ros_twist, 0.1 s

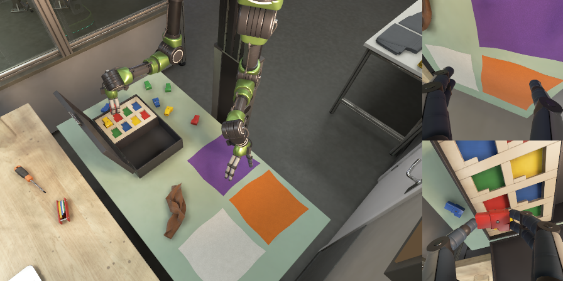R 509 -251 987, 17 -1 -99, 23 97 3, 52, tips 0 -34 145, 12 35 146, -12 35 147. L 281 427 980, 33 34 -88, -94 6 -33, 126, tips 0 75 145, 12 -74 147, -12 -74 147. Base. Camera 790 743 2084, -39 -39 -83, -74 67 3

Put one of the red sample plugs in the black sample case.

right_twist: {linear: {x: 0.005, y: 0.019, z: -0.029}, angular: {x: 0.00, y: 0.38, z: 0.53}}
right_gripper: {position: 0.038}
right_thumb: {thumb_x: 0.000, thumb_y: 0.000, thumb_z: 0.000}
right_index: {index_x: 0.000, index_y: 0.000, index_z: 0.000}
right_middle: {middle_x: 0.000, middle_y: 0.000, middle_z: 0.000}
left_twist: {linear: {x: 0.000, y: 0.000, z: 0.000}, angular: {x: 0.00, y: 0.00, z: 0.00}}
left_gripper: {position: 0.126}
left_thumb: {thumb_x: 0.000, thumb_y: 0.000, thumb_z: 0.000}
left_index: {index_x: 0.000, index_y: 0.000, index_z: 0.000}
left_middle: {middle_x: 0.000, middle_y: 0.000, middle_z: 0.000}
cmd_vel: {linear: {x: 0.000, y: 0.000}, angular: {z: 0.00}}
